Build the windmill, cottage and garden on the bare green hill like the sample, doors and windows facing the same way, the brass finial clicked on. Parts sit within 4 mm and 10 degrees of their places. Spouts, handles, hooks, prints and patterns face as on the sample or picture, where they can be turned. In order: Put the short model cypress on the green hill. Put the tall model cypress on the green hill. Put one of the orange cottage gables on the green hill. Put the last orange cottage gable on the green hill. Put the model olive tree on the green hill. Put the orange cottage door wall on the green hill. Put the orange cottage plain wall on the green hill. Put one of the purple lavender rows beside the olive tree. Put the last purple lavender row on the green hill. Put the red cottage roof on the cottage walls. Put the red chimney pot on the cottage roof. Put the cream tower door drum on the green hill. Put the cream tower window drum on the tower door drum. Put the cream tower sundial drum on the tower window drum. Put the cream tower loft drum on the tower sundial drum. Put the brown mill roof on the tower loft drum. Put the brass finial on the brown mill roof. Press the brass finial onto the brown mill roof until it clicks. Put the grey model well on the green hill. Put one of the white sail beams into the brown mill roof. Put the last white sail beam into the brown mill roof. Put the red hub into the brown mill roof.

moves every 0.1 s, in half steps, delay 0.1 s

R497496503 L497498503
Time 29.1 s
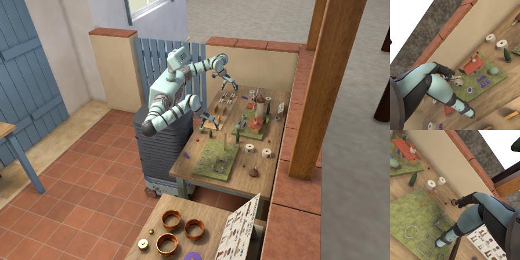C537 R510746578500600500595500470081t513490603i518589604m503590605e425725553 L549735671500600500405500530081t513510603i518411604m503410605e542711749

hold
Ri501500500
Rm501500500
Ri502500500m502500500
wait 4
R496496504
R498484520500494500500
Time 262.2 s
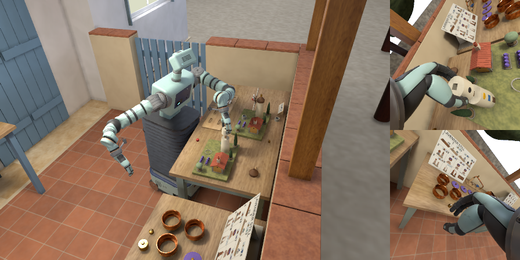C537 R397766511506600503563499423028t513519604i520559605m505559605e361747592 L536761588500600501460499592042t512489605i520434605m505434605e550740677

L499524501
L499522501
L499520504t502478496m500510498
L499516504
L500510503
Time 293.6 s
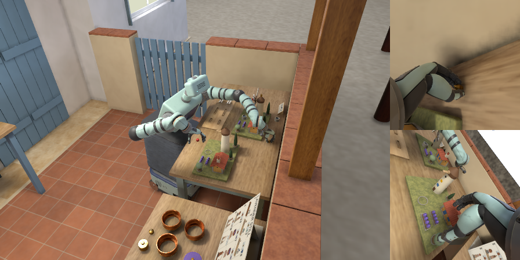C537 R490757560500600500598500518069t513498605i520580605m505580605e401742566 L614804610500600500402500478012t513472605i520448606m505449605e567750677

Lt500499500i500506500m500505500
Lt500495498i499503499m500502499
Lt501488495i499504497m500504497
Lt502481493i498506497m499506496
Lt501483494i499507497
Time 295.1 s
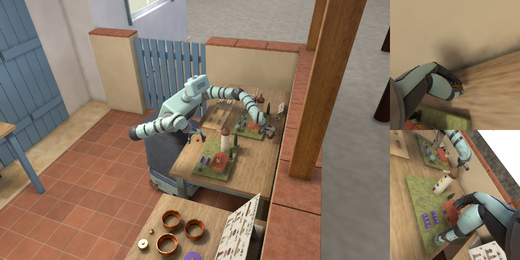C537 R490757560500600500598500518069t513498605i520580605m505580605e402742566 L615797610500600500402500478005t514469604i520451606m504452605e567747677

L480452498500508500500e490474499
L461434495499518499500
L446428489499528499500
L431428484500532497500
L422434482500534497500
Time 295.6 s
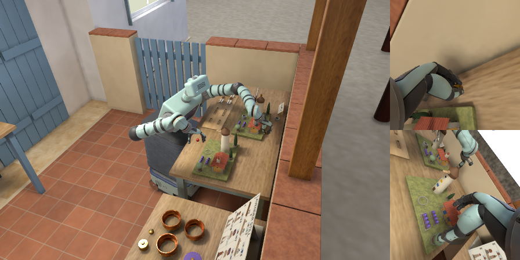C537 R490757560500600500598500518069t513498605i520580605m505580605e402742566 L605782608501600500400501495005t514469604i520451606m504452605e566738681

L419438479499536499500
L418440481500536500500t499487495
L417442479500534500500
L415444478499534499500
L414446480499536499500
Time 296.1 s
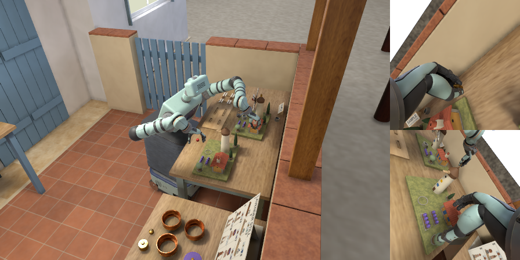C537 R490757560500600500598500518069t513498605i520580605m505580605e402742566 L582766601503600498404504529005t513469604i520451605m504452605e562727685

L414448480499536499500
L414448480499534499500
L414450480500534497500
L412452478500536497500
L411456477499534499500
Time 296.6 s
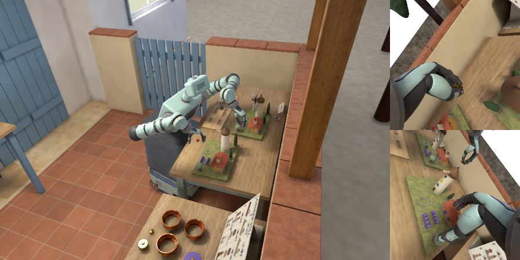C537 R490757560500600500598500518069t513498605i520580605m505580605e402742566 L558752595506600496420507559005t513469604i520451605m504452605e556721684

L412466478499532499500
L417478479500530500500
L438498485500518500500
L464516492
L484514499
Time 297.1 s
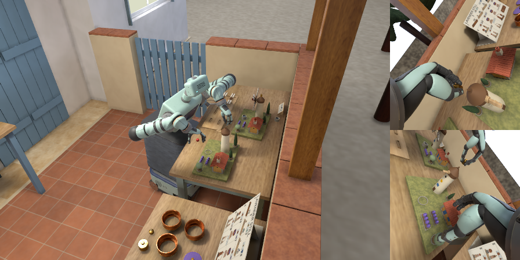C537 R490757560500600500598500518069t513498605i520580605m505580605e402742566 L537748589506600495436508577005t513469604i520451605m504452605e550719678

L497502503499500501500
L500498503
hold
hold
L499500504
L499504504
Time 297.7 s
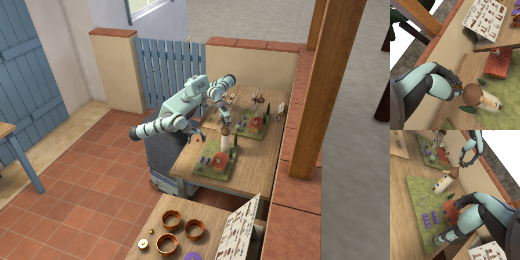C537 R490757560500600500598500518069t513498605i520580605m505580605e402742566 L536749589505600495436507577005t513469604i520451605m504452605e549719677

L500506503t499488495m501508496
L500506503
L499504504
L499504504
hold
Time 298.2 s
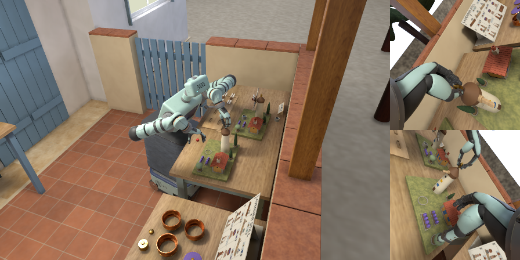C537 R490757560500600500598500518069t513498605i520580605m505580605e402742566 L536751589505600495436507577005t512470604i519452605m506452605e550720677

hold
Lt502486495i499507497m499508496
hold
L497498503499500499500
L497502503498500496500
